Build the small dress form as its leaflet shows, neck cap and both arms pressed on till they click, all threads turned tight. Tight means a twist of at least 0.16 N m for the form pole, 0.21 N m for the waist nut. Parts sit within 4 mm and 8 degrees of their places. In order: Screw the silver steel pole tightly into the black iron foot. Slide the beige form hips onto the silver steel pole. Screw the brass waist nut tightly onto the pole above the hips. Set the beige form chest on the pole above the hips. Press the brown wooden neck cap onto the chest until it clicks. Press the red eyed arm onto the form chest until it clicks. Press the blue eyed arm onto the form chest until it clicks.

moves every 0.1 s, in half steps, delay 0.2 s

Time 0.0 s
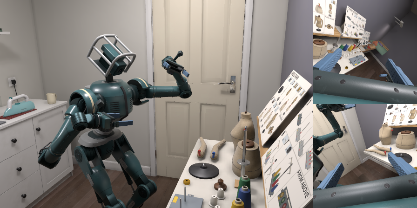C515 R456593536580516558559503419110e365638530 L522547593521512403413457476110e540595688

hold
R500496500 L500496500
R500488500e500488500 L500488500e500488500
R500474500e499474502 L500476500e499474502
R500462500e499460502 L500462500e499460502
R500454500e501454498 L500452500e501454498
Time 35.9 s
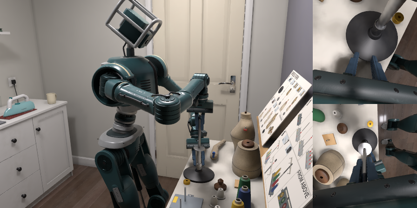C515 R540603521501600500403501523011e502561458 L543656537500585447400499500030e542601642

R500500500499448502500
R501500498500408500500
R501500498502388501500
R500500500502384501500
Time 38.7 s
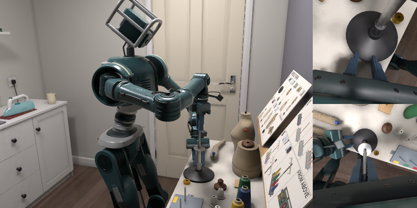C515 R540603521500600499517499401012e502559458 L543656537499585447400499500030e542601642

R500500500500548500500
R499500502500548500500
R499500502497548501500
R499500502499548502500e504492502
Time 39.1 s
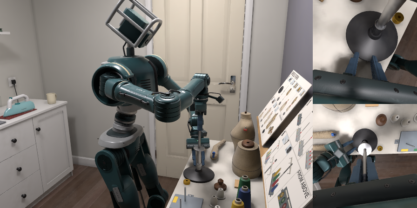C515 R540603521500600500482500402012e502559458 L543656537500585447400499500030e542601642

R500500500500548500500
R500500500498546499500
R500500500498536499500
R500500500500498500500 L500500500500500500500
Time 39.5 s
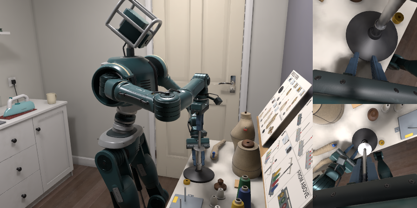C515 R540603521500600500449500414011e502559458 L543656537500585447400499500030e542601642

hold
hold
hold
hold
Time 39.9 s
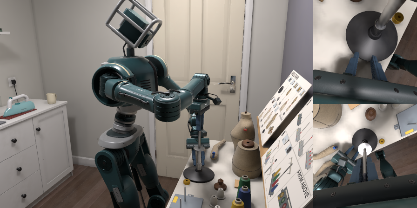C515 R540603521500600500446500416011e502559458 L543656537499585447400499500030e542601642

R500500500500516500500
R500500500500532500500
R500500500500542500500
R500500500500492500500
hold
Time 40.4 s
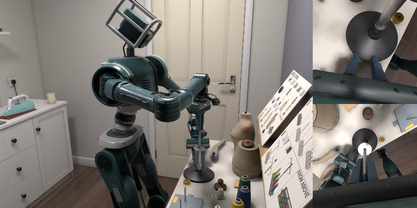C515 R540603521500600500435500424012e502559458 L543656537499585447400499500030e542601642

hold
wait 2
L500494496
L500490491
L501492482
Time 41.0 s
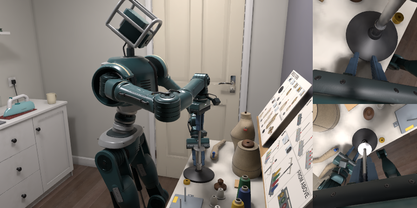C515 R540603521500600500440500420011e502559458 L543656537500585447400499500030e542601642

L499502477
L500508484
L501512494
hold
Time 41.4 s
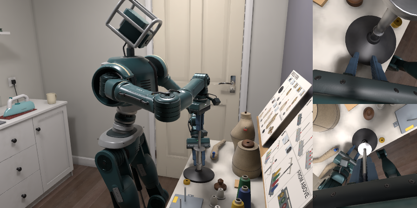C515 R540603521500600500440500420011e502559458 L543655534499585447400499500030e542602639

hold
R500500500500504500500
R500500500500510500500
R500500500500522500500
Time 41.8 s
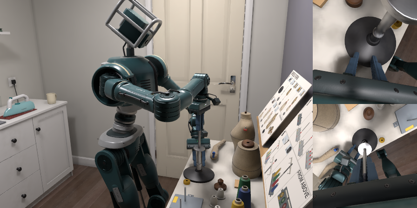C515 R540603521500600500440500420011e502559458 L543655533499584446400499500030e542602638

R500500500500532500500
R500500500500536500500
R500500500500534500500
R501500498500528500500
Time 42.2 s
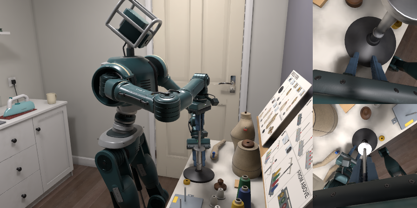C515 R540603521501600500430500428012e502559458 L543655533499584447400499500030e542602638

R501500498500520500534
hold
hold
hold
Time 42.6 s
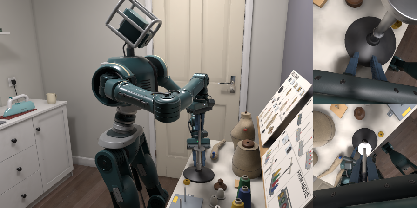C515 R540603521501600500417501444017e502559458 L543655533499584446400499500030e543602638

hold
hold
hold
hold
